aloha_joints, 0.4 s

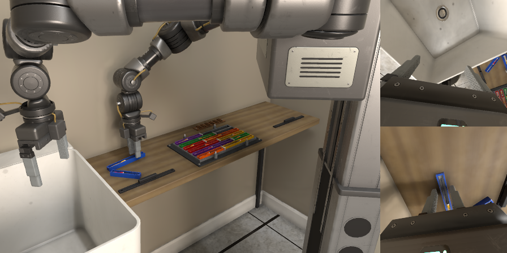R joints 70 22 -113 61 -54 -3 80, 560 -264 24, 0 0 -100, -78 62 0, 31. L joints 92 15 -112 71 -70 9 147, 608 176 225, 0 0 -100, 0 -100 0, 110. Torso joints 844. Base. Camera 200 752 597, 13 -91 -41, -99 -13 -2
[1.604, 0.259, -1.960, 1.231, -1.221, 0.154, 2.564, 1.00, 1.213, 0.383, -1.968, 1.062, -0.950, -0.051, 1.404, 0.28, 0.844, 0.000, 0.000, 0.000]

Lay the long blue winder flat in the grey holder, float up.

[1.604, 0.259, -1.960, 1.230, -1.221, 0.155, 2.563, 1.00, 1.200, 0.372, -1.971, 1.033, -0.939, -0.045, 1.392, 0.12, 0.844, 0.000, 0.000, 0.000]
